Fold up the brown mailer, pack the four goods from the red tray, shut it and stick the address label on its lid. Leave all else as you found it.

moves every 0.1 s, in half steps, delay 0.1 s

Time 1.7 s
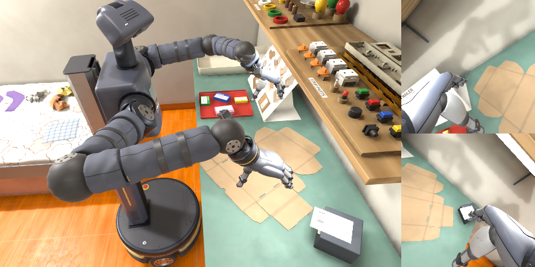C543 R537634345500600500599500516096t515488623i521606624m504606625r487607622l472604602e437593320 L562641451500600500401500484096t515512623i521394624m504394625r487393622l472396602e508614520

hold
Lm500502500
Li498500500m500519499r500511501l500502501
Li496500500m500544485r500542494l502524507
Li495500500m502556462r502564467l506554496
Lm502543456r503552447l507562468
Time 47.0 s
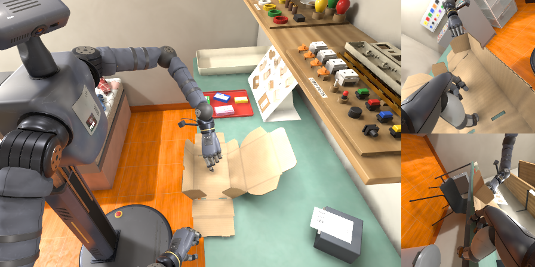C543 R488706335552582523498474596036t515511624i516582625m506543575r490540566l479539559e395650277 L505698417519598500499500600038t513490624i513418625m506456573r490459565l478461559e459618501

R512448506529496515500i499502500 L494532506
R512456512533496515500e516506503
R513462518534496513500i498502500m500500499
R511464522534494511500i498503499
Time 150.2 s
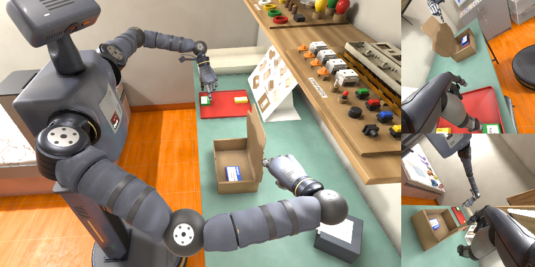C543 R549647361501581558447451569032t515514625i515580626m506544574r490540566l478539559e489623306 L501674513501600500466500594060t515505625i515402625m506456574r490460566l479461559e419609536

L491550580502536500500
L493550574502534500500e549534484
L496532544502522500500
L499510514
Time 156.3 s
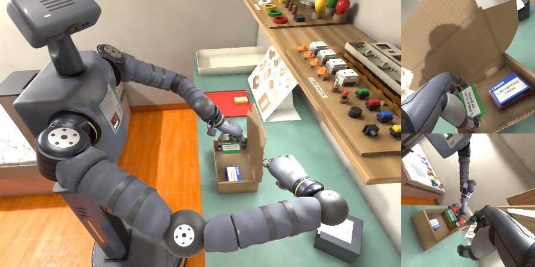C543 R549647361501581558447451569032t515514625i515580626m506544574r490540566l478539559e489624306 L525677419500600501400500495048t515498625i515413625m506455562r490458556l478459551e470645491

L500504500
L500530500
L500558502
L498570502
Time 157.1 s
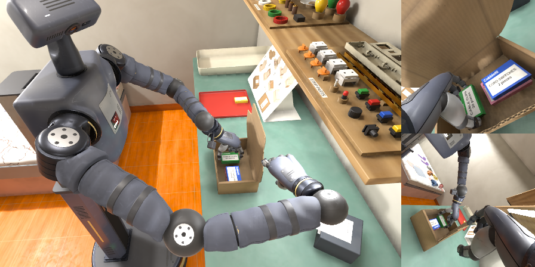C543 R549647361501581558447451569032t515514625i515580626m506544574r490540566l478539559e489624306 L525694419500600501400500495048t515498625i515413625m506455562r490458556l478459551e464652490

L500506500t500501500i500499500
Lt500502500i500498500e504492504
Lt500503500i500497500
Lt500504500i500496500
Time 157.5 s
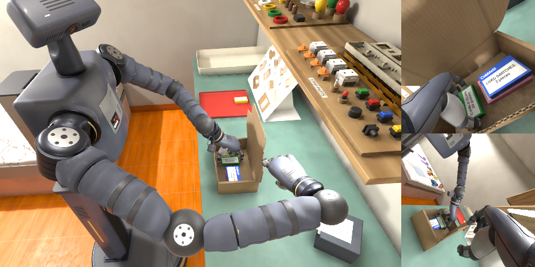C543 R549647361501581558447451569032t515514625i515580626m506544574r490540566l478539559e489624306 L525697419500600501400500495051t515500624i515411625m506455562r490458556l478459551e464652490

Lt500504500i500493500m500501505r500500503l500500503
Lt500501500m500501506r500501504l500501503
Lm500499507r500502507l501502506
Lm500500506r500500504l500501504
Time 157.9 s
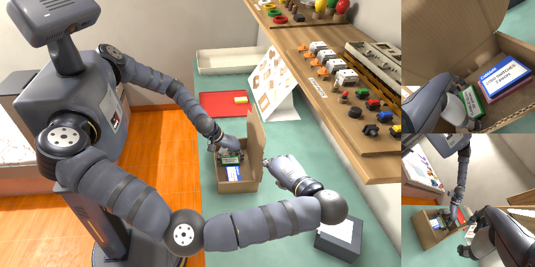C543 R549647361501581558447451569032t515514625i515580626m506544574r490540566l478539559e489624306 L525697419500600501400500495058t515504624i515404625m506456566r490458558l478459553e464652491

L500492500m500500505r500500504l500500503
L500456500m500501504r500500502l500500502
L498420502
L485414515r500500502
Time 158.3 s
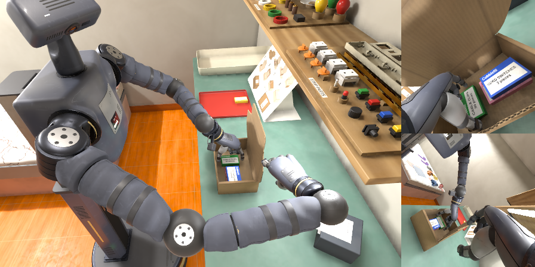C543 R549647361501581558447451569032t515514625i515580626m506544574r490540566l478539559e489624306 L525693419500600501400500495058t515503624i515404625m506456573r490459564l478460557e465651491

L469426529r500500502l500500501
L450444548
L436460566r500501501e462476569
L447474576500494500500l501501501e455474574
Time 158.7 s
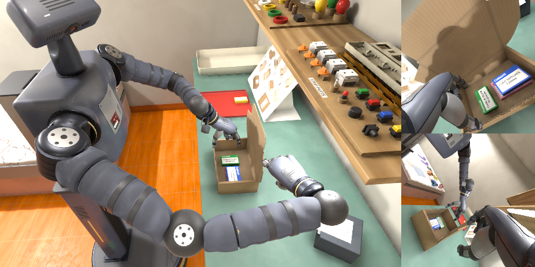C543 R549647361501581558447451569032t515514625i515580626m506544574r490540566l478539559e489624306 L519677425500600501400500495058t515503624i515404625m506456574r490459566l478460559e464646498

L469482577498486500500
L495490576496476498500
L515496576496468496500t500496500i500504500
L527500575496464496500t500488500i500512500
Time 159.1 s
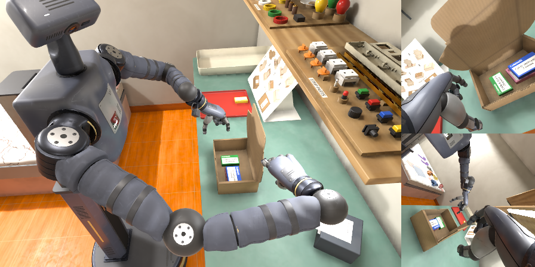C543 R549647361501581558447451569032t515514625i515580626m506544574r490540566l478539559e489624306 L511672442502600499401502485058t515503624i515404625m506456574r490460566l479461560e454641511

L531500577496462496500i500512500
L533500579496462494500t500489500i500510500
L533500579498464494500t500497500i500503500e483484521
L533500577498464496500t500499500i500503500
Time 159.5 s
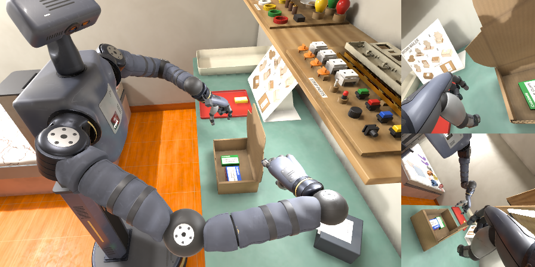C543 R549647361501581558447451569032t515514625i515580626m506544574r490540566l478539559e489624306 L518672459506600496409504458040t515491625i515416625m506456574r490460566l479461560e448639517

L533500577496462496500t500499500i500503500
L531500577496462494500t500495500i500507500m500500499r500500498l500499499
L531500577496464494500t500500499i500501500m500500501r499500500l500499500
L531500575496464494500t500495500i500504500m500500499r500500499l500500499
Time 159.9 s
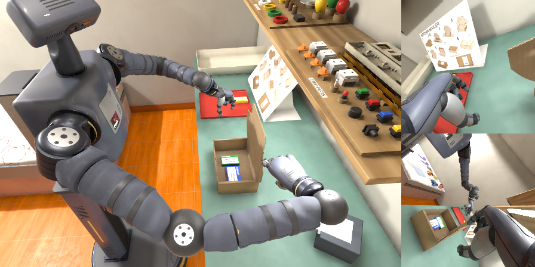C543 R549647361501581558447451569032t515514625i515580626m506544574r490540566l478539559e489623306 L525672476510599496425505434035t515488625i515420626m506456574r490460566l479461559e445637520

L533500575496464494500t500501500i500497500m500500501r500500501l500500501
L533500577498462494500e506492502
L533500577498462494500
L531498577496464494500
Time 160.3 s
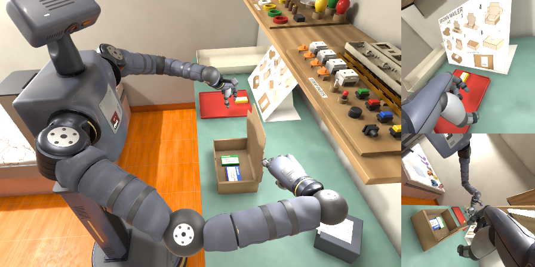C543 R549647361501581558447451569032t515514625i515580626m506544574r490540566l478539559e489624306 L532673493516599496446505416033t515487624i515420626m506456574r490460566l479461560e445636520

L531500575496464494500
L531506571496464496500
L531512571496464496500
L531526575498464494500
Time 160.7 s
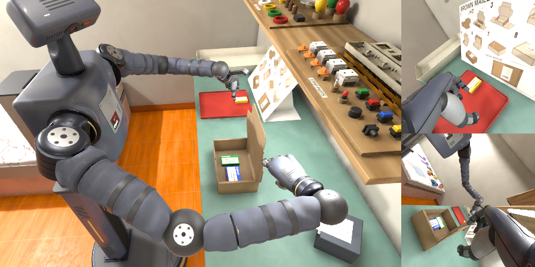C543 R549647361501581558447451569032t515514625i515580626m506544574r490540566l478539559e489624306 L539673509520598497472503404035t515488624i515419626m506456574r490460566l479461560e448636519

L533538577498464494500
L533548577496464494500
L528550569496466494500e535502473
L517532541500480496500
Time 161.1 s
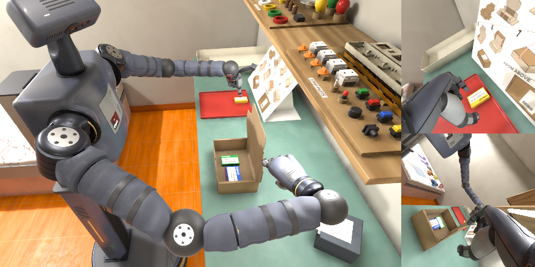C543 R549647361501581558447451569032t515514625i515580626m506544574r490540566l478539559e489624306 L546681526524597500499500400035t515488624i515419626m506456574r490460566l479461560e454638514

L506510514
L500500500
L498498498500500500500
L498504500
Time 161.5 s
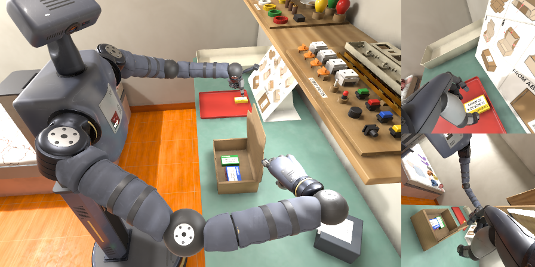C543 R549647361501581558447451569032t515514625i515580626m506544574r490540566l478539559e489623306 L549685532525597502508500400035t515488624i515419626m506456574r490460566l479461560e457638511

L500518502
L500534502
L500540502
L500538502
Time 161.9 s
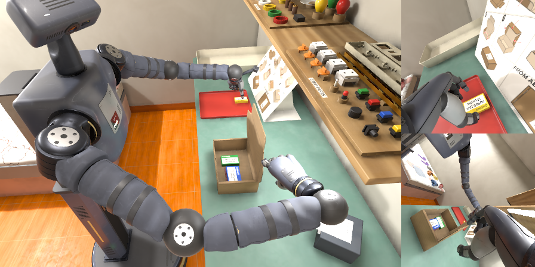C543 R549647361501581558447451569032t515514625i515580626m506544574r490540566l478539559e489623306 L549689532525597502508500400035t515488624i515419626m506456574r490460566l479461560e457639510

L500536500
L500532498
L498518500
hold
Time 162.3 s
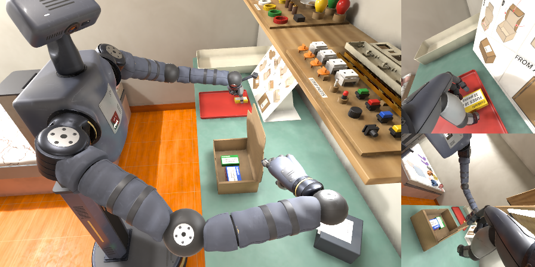C543 R549647361501581558447451569032t515514625i515580626m506544574r490540566l478539559e489623306 L549697532525597502508500400035t515488624i515419626m506456574r490460566l479461560e458642508

hold
Lt500495500i500504500
L500500500i500505500
Lt500495500i500505500
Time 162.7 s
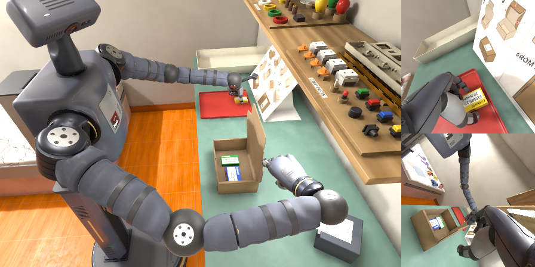C543 R549647361501581558447451569032t515514625i515580626m506544574r490540566l478539559e489623306 L548697532525597502508500400032t515486624i515421626m506456574r490460566l479461560e458642508

Lt500496500i500505500
Lt500496500i500505500
Lt500496500i500505500
Lt500496500i500506500
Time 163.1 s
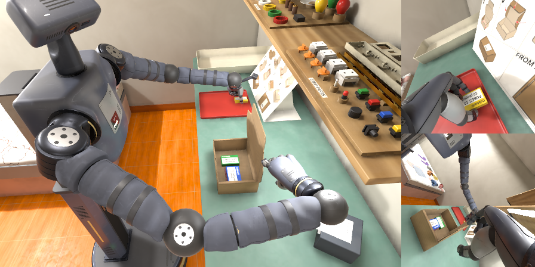C543 R549647361501581558447451569032t515514625i515580626m506544574r490540566l478539559e489623306 L548697532525597502508500400024t515481625i515427626m506456574r490460566l479461560e458642508

Lt500499500i500502500
Lt500495499i500506499m500500499r500500499l500500499
Lt500490498i501510498m500500497r500500497l500500497
L500496500t500488497i501512497l501500497
L500472498t501487498i502513497m500500497r500500497
L498446496500502500500m500500497r500500497l501499498
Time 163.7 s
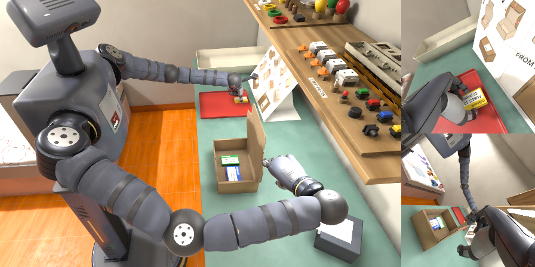C543 R549647361501581558447451569032t515514625i515580626m506544574r490540566l478539559e489623306 L548697532525597502508500400021t515479624i515429626m506456572r490460564l479460558e458642508

L493432482500508500500m500500497r500500497l500500498
L487428466500516500500m500500497r500500497l500500498
L480428451500522500500m500500497r500500497l500500498e473480535
L478434441500526500500e473480533
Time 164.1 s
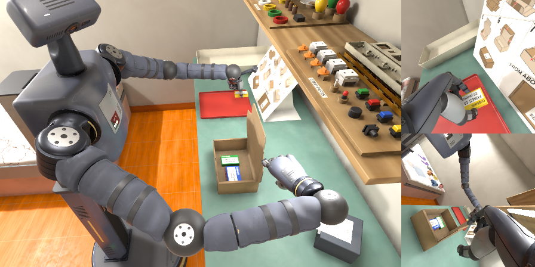C543 R549647361501581558447451569032t515514625i515580626m506544574r490540566l478539559e489623306 L547684528526597501502500400021t515479624i516429625m506456569r490460561l479460555e455639513

L476452433500532500500m500500497r500499497l500499498e473488525
L475472429498534502500e473494519
L473488423498536502500m500500497l500499498e475496517
L471494419500538500500
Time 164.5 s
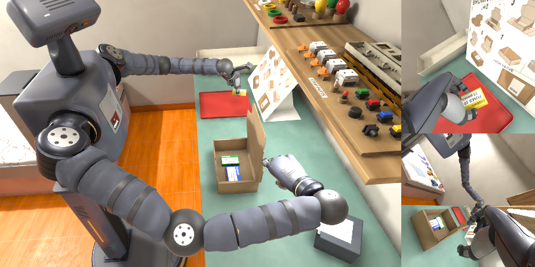C543 R549647361501581558447451569032t515514625i515580626m506544574r490540566l478539559e489623306 L543673516525597496482500402021t515479625i516429625m506456566r491460558l479459553e449636518

L471498417500538500500m500499498r499499499
L471500417498536500500
L469502417498536500500
L471500417500538500500r500498499l500499499
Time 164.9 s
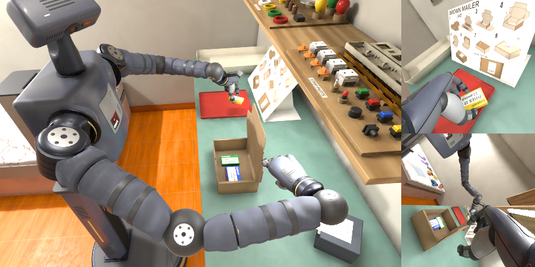C543 R549647361501581558447451569032t515514625i515580626m506544574r490540566l478539559e489624306 L536672495523597488453500412022t515479625i516429625m506455563r490459557l478459552e444637521

L471500417500538500500
L471500415500538500500e500500500
L471500415498536500500
L471498417498536502500
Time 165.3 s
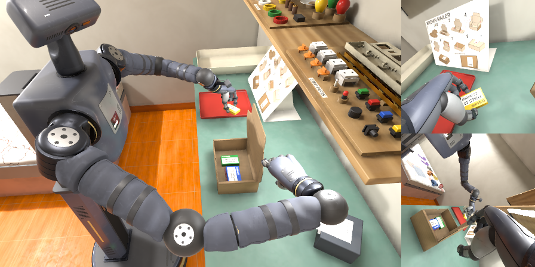C543 R549647361501581558447451569032t515514625i515580626m506544574r490540566l478539559e489624306 L529673476518597483430501429022t515479625i516429625m506455563r490457556l478458551e443638521

L471500417500538502500
L471498415500538500500
L471498415498536500500
L473500417498536500500
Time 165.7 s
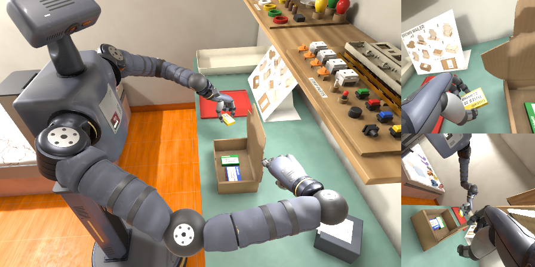C543 R549647361501581558447451569032t515514625i515580626m506544574r490540566l478539559e489624306 L523672458512597478413500451022t515479625i516429625m506455563r490457556l478458551e444640519

L479502419500538500500e521508481
L485504418500536500500e527508477
L499508418500530500500
L517514415500526500500
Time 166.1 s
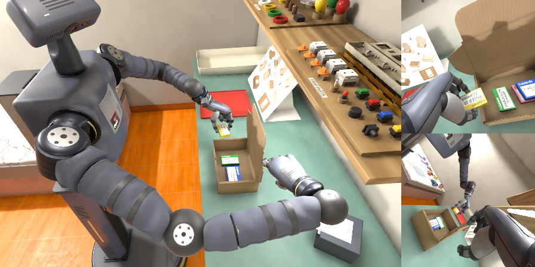C543 R549647361501581558447451569032t515514625i515580626m506544574r490540566l478539559e489623306 L518673440506597476403500477022t515479625i516429625m506455563r490457556l478458551e449642514

L535520415498522500500
L541522422498518500500t502487497i501512497
L526512453
L509504486
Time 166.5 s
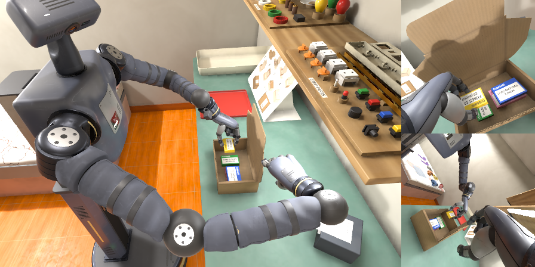C543 R549647361501581558447451569032t515514625i515580626m506544574r490540566l478539559e489623306 L524677421501597475400500494022t515479624i515430625m506455563r490457556l478458551e459647502

L500498502500500498500
hold
L500504502
L500526500
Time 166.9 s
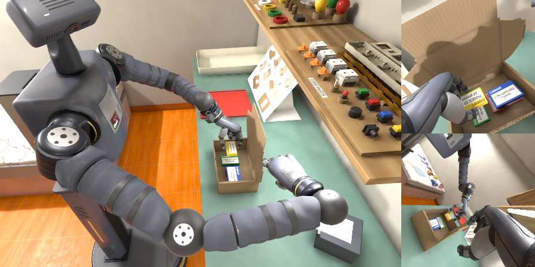C543 R549647361501581558447451569032t515514625i515580626m506544574r490540566l478539559e489623306 L525677420501597475400500495021t516479624i515429625m506455563r490457556l478458551e460648500

L500548500e488512500
L500556500e486514501
L500554502
L498542500
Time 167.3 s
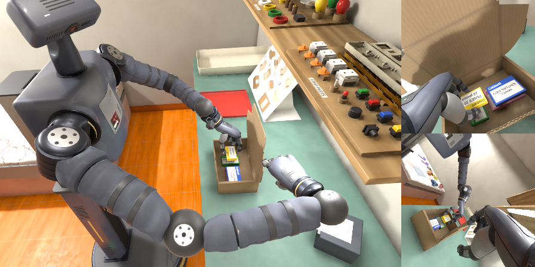C543 R549647361501581558447451569032t515514625i515580626m506544574r490540566l478539559e489624306 L525686419501597475400500495021t516479624i515429625m506455563r490457556l478458551e458650500

L498530500t500491498i501509498
L500514500500502500500t500497500i500503500
Lt500501500i500499500
L500500500500500500500t500502500i500498500
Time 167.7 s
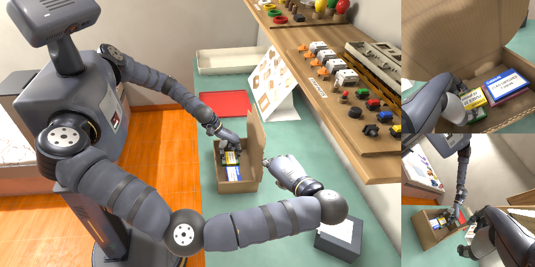C543 R549647361501581558447451569032t515514625i515580626m506544574r490540566l478539559e489624306 L525693419501597475400500496022t516479624i515429625m506455563r490457556l478458551e456652499

Lt500503500i500497500
Lt500504500i500496500
Lt500505500i500494500m500501505r500502504l500502503
Lm500501506r500501504l501503505
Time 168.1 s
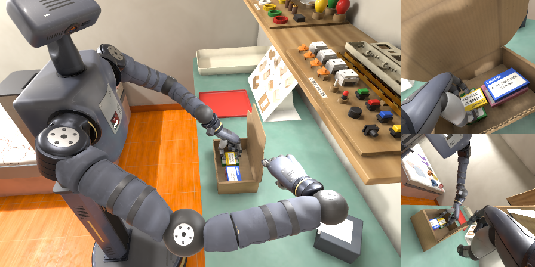C543 R549647361501581558447451569032t515514625i515580626m506544574r490540566l478539559e489624306 L525693419501597475400500496027t516483624i515426626m506455563r490457556l478458551e456652499

Lm500500506r500502507l501503505
Lm500500506r500500504l501501505
L500492500m500500506
L500458500t499500500r500500502l500500503
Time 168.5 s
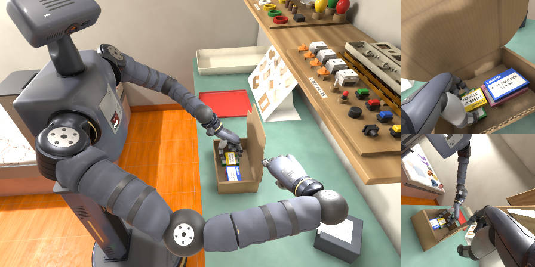C543 R549647361501581558447451569032t515514625i515580626m506544574r490540566l478539559e489624306 L525693419501597475400500496033t516486624i515421625m506456570r490459562l479461556e456653499

L496426506r500500502
L479426527
L462440547r500500502e482466553
L454452558e468462561
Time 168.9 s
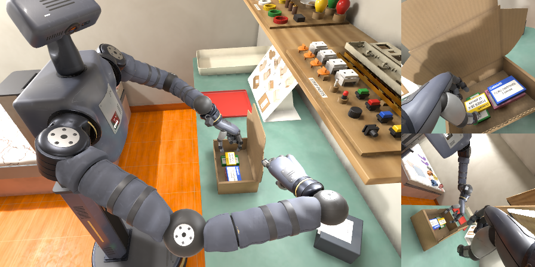C543 R549648361501581558447451569032t515514625i515580626m506544574r490540566l478539559e489624306 L523681422501597475400500496033t515486624i515421625m506456574r490459564l478461559e457649502

L456456554500500498500t500504500i500496500r500501501
L471462531504498488500t500512500i500487500
L488464506507496476500t500520500i500480500
L499466486509496470500t501521499i501479498
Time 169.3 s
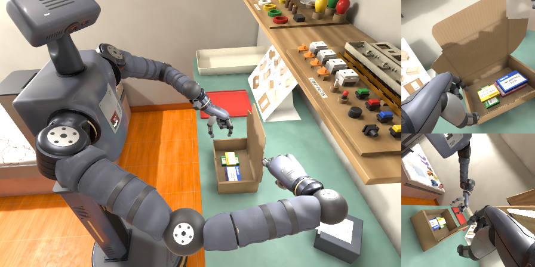C543 R549647362501581558447451569032t515514625i515580626m506544574r490540566l478539559e489623306 L515671432506597476400505495039t515490624i515416626m506456574r490460566l478461559e450642513

L507464476509496468500t501515498i501486498
L511462472509496466500
L513462472509496466500t500503499
L513464470509496466500
